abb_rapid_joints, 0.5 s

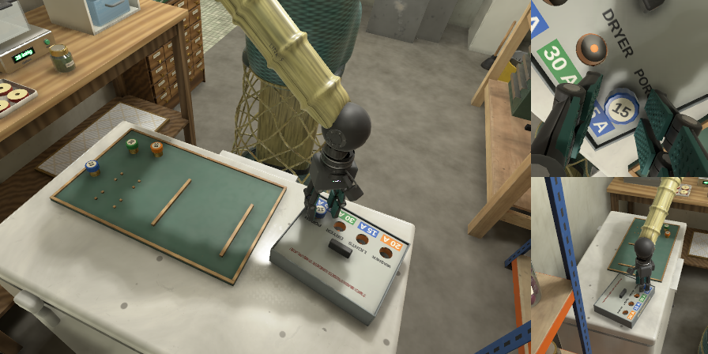R joints 120 -2 50 91 -53 -54 47, 693 198 78, 0 0 -100, 39 -92 0, 43. Torso joints 636. Base. Camera 1206 153 694, -67 -12 -73, -24 97 7
MoveAbsJ [119.8,-2.4,50.3,91.3,-53.4,-54.5,47.3], vmax, fine, tool0;
g_MoveTo 43.1;
Set_torso [635.9];
Set_base [0.0,0.0,0.0];

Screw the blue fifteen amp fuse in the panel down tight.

MoveAbsJ [113.2,2.4,58.9,91.2,-63.9,-62.0,-10.0], vmax, fine, tool0;
Set_torso [634.8];
